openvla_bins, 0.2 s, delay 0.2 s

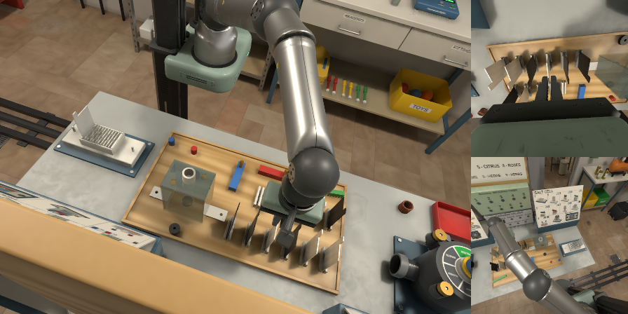R 97 140 663, -11 52 85, -95 -31 6, 6. Base. Camera 757, 13 -57 -81

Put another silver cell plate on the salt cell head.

128 128 128 128 128 128 18 128 128 128
